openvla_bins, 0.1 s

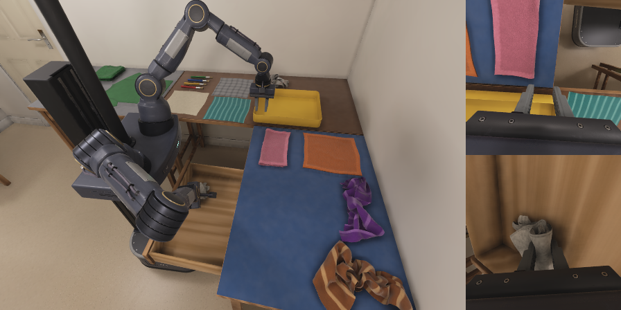R -165 192 1032, 1 21 98, 8 97 -21, 25. L 138 -227 1072, 4 69 72, -97 -13 18, 33. Base. Camera 1589, -5 -69 -72

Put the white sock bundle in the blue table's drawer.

128 126 128 128 128 128 96 128 128 128 128 128 128 77 128 128 128
